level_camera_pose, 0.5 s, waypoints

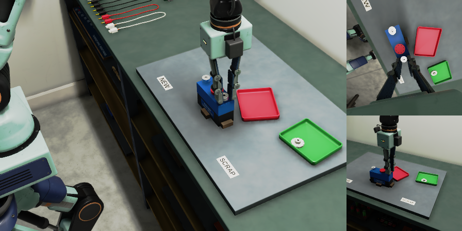R 74 644 787, 0 100 0, 94 0 35, 20. Base. Camera 761, -5 67 74, 100 7 0
R519661447500600500594500535020 B500500500

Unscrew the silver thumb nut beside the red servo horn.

R520661448500600500528500596014
